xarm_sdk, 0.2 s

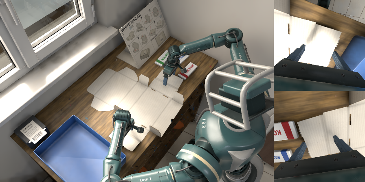R 473 -238 29, 0 5 -100, -11 99 4, 92. L 421 214 30, 1 -4 -100, -12 99 -4, 92. Base. Camera 16 599 1185, 38 -45 -81, -76 -65 0
right.set_servo_cartesian([473.4, -237.8, 28.9, 177.4, 0.4, -173.7])
right.set_gripper_position(708)
left.set_servo_cartesian([420.7, 214.2, 29.7, -177.5, 0.4, -173.1])
left.set_gripper_position(708)
base.move(0.0, 0.0, 0.0)

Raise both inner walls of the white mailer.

right.set_servo_cartesian([471.3, -224.9, 50.9, 174.9, 0.3, -173.2])
right.set_gripper_position(697)
left.set_servo_cartesian([421.5, 201.2, 51.7, -175.1, 0.4, -173.2])
left.set_gripper_position(697)
base.move(-0.2, 0.1, 0.0)
